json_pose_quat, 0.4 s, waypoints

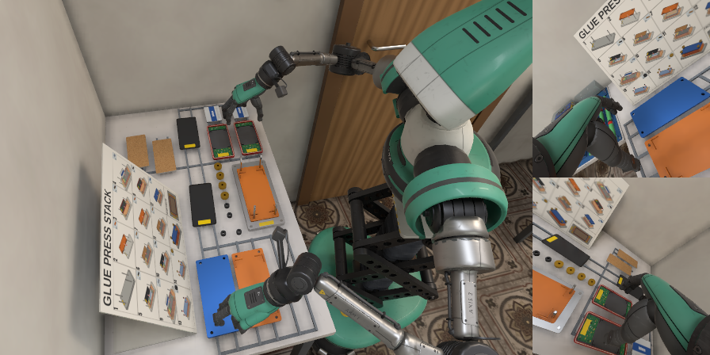R 537 -192 150, 0 0 -100, 98 21 0, 84, tips 15 -2 125, 24 97 126, 6 97 126, -10 40 66, -22 39 60. L 476 395 120, 0 -1 -100, -95 -30 0, 93, tips 16 7 124, 23 -101 125, 6 -101 125, -10 -40 66, -22 -39 60. Base. Camera 465 667 948, -1 -62 -78, -100 -6 6
{"right": {"position": [0.537, -0.192, 0.150], "rotation": [0.001, 0.627, 0.779, 0.002], "gripper": 0.084, "thumb": [0.015, -0.002, 0.125], "index": [0.024, 0.097, 0.126], "middle": [0.006, 0.097, 0.126], "ring": [-0.010, 0.040, 0.066], "little": [-0.022, 0.039, 0.060]}, "left": {"position": [0.476, 0.395, 0.120], "rotation": [0.003, 0.807, -0.590, 0.001], "gripper": 0.093, "thumb": [0.016, 0.007, 0.124], "index": [0.023, -0.101, 0.125], "middle": [0.006, -0.101, 0.125], "ring": [-0.010, -0.040, 0.066], "little": [-0.022, -0.039, 0.060]}, "base": [0.000, 0.000, 0.000]}

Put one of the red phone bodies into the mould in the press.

{"right": {"position": [0.527, -0.249, 0.047], "rotation": [0.001, 0.585, 0.811, 0.003], "gripper": 0.087, "thumb": [0.015, -0.004, 0.124], "index": [0.024, 0.097, 0.125], "middle": [0.006, 0.098, 0.126], "little": [-0.021, 0.039, 0.060]}, "left": {"thumb": [0.016, 0.008, 0.124], "middle": [0.006, -0.102, 0.125], "ring": [-0.010, -0.040, 0.065], "little": [-0.021, -0.039, 0.060]}}
